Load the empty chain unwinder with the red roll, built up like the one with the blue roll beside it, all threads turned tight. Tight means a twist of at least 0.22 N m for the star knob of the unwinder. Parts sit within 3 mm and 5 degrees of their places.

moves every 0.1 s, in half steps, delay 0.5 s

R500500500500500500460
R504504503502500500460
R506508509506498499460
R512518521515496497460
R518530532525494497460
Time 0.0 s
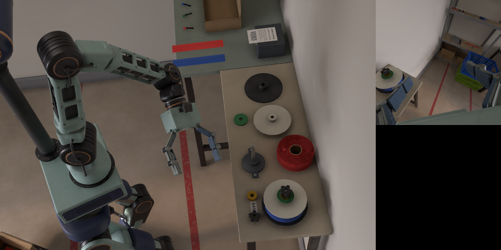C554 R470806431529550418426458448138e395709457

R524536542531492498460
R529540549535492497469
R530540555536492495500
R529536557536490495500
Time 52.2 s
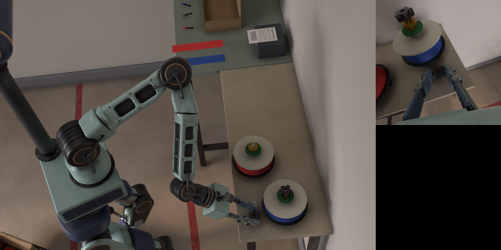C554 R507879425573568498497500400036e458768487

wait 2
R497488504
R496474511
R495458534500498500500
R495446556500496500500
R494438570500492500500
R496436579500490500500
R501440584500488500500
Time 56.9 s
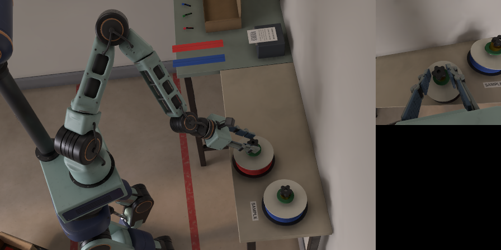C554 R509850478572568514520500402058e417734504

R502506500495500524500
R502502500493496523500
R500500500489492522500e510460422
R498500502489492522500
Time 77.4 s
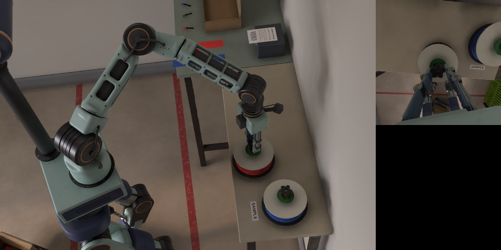C554 R511850478500600500530500405036e434749505

R506500501498612500500e502536523
R506500499498610500500
R506500499498612500500
R506500499498610500500
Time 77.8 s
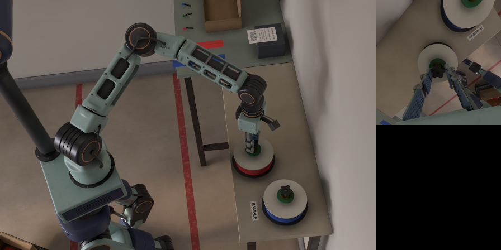C554 R511850478499600501441500419036e434756511

R506500499498612500500
R506500499500610500500e504532513
R505500497500610500500
R505500497500610500500
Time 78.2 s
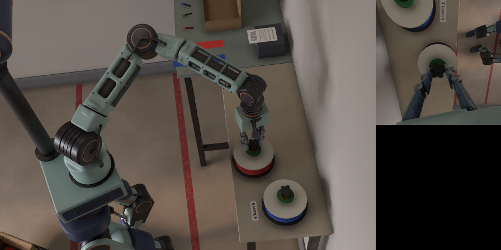C554 R511850478500600501401500489036e434763515

R505500497500612500500
R505500497500612500500
R505500497500610500500e505526505
R503500496500606500500
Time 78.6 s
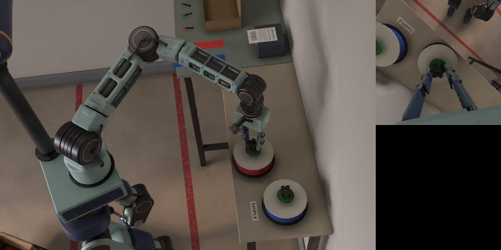C554 R511851478500600501419500558036e434767518

R503500496500580500500
R503500496500552500514
R503500496500528500500
hold
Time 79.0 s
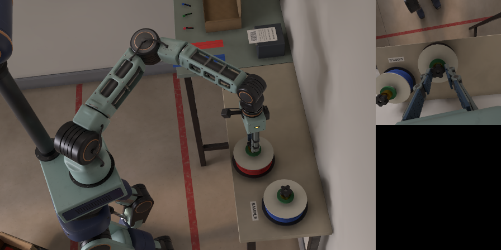C554 R511851478500600500489500599036e435772520

hold
hold
hold
R500500500500464500500
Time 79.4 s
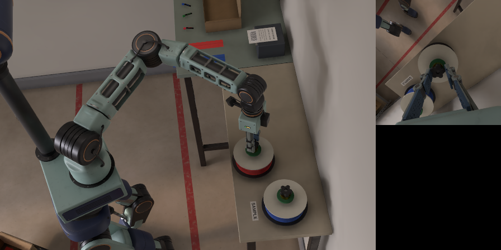C554 R512851478500600500542500591044e435776520

R500500500500426500500e500492498
R500500500500404500500
R500500500500396500500
R498500500500390500500
R500500500500390500500e497482493
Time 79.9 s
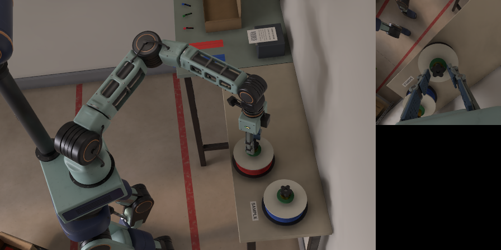C554 R512851478500600500539500592050e435775520

R500500500500388500500
R500500500500390500500
R500498500500390500500
R500500500498390500500e498478491
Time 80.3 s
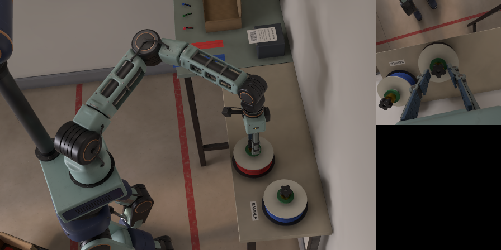C554 R512851478500600501468499595050e435771519

R500500500500388500500
R500500500500388500500
R500498500500390500500e498476487
R500500500500388498500
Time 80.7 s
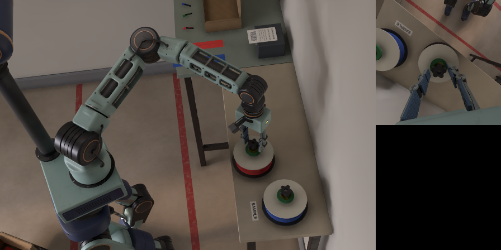C554 R512851478499600501408499540050e435766516

R500500500500388500500
R498500498500388500500
R500500500500390500500
R498500500500388500500e500474482
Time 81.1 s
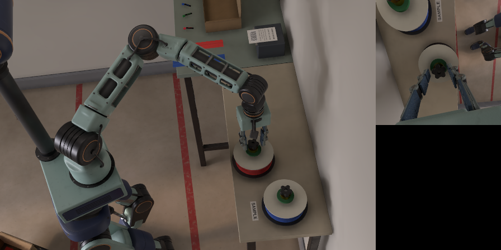C554 R512851478499600500409499459050e435760514

R500500500500388500500
R500500500500390500500
R500500500500388500500
R500500500500390500500
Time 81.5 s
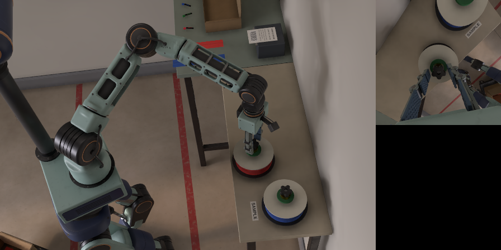C554 R512851478500600500459500409050e435756511

R500500502502390500500
R500498500502396500500
R500498500500418500500
R500500500500448500500e500494492
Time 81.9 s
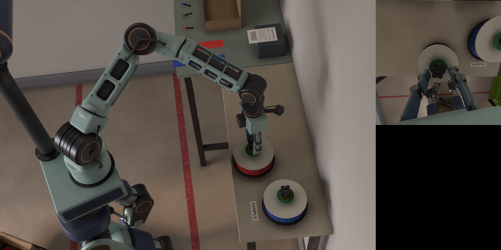C554 R512851478500600500550500414050e435748504

R500500500500472500500
hold
R500500500
R500500500500502500460
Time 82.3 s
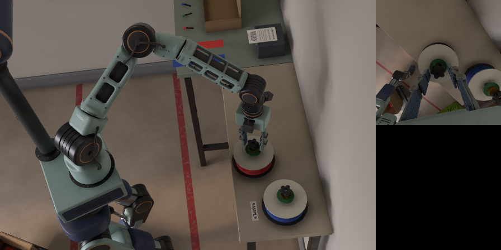C554 R512850478500600500597500475050e435742498

R500500500500500500460
R500500500500500500460
R500500500500500500463
hold
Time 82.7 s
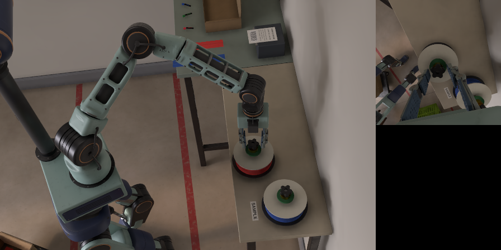C554 R512850478500600500600500493050e435742497

hold
R500500500500538500500
R500500500500576500500
R500500500500598500500
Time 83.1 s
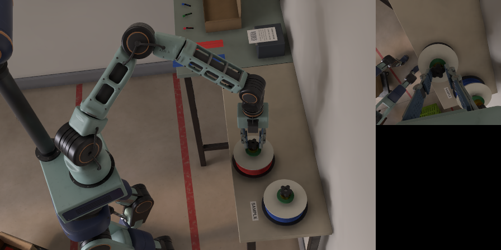C554 R512850478500600500600500493036e435742497

R502500500500606500500
R502500500500610500500
R502500502500610500500
R504500503500610500500
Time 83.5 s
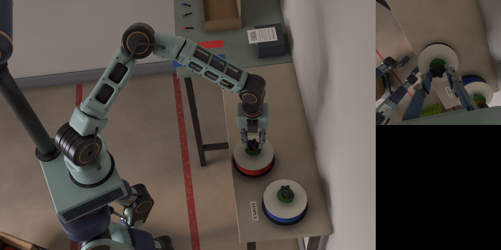C554 R512850478500600500598500482036e435743498

R504500501500610500500
R504500501500610500500e500536529
R504500501500606500500
R506500501498582500500
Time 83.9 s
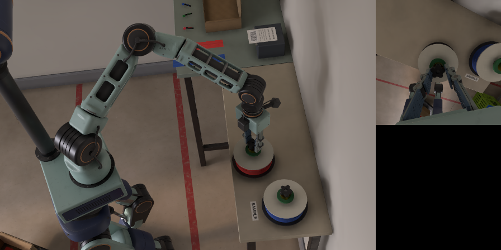C554 R511851478500600500549500413036e434749505

R506500501498552500500
R506500501498538500500
R506500499498536500500
R506500499498536500500
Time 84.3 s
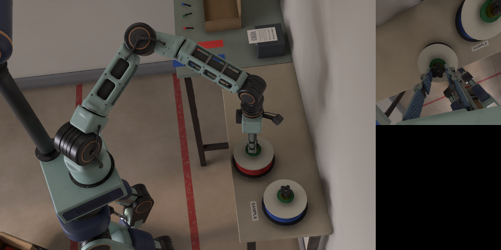C554 R511851478499600500469500405036e434756511

R506500499498536500500
R506500499498538500500
R506500499498538500500
R506500499498536500500
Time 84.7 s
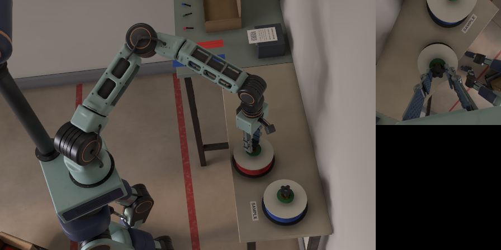C554 R511851478499600501436500423036e434758512

R506500499498536500500
R506500499498536500500
R506500499498540500500
R506500499498566500500e502524511
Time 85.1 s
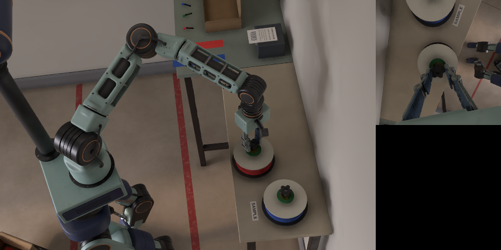C554 R511851478499600501417500444036e434760514

R506500499498596500500
R507500497500608500500
R505500497500610500500
R505500497500610500500e504530511
